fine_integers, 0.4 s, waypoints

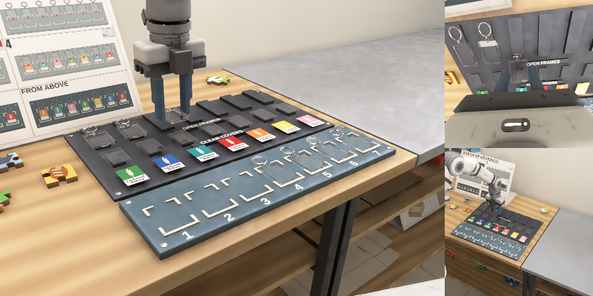R 648 117 44, 0 -1 -100, 35 -93 1, 39. Camera 0 197 317, 85 -23 -47, -24 -97 2
64775,11719,4390,30842,5657,18,3925

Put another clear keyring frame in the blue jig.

50375,5896,3749,30643,5750,371,3644
